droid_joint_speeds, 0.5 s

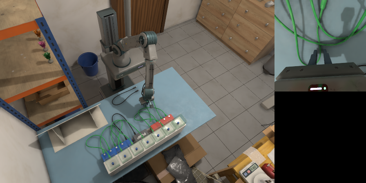R joints -17 43 -25 114 30 35 -23, 500 -23 27, -9 1 -100, -10 -99 0, 20. Torso joints 509. Base. Camera 1020 -444 1266, -45 29 -84, 52 85 2

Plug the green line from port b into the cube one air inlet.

[0.03, 0.06, 0.04, -0.01, 0.03, -0.05, -0.02, 0.82, 0.000, 0.000, 0.000, 0.000]
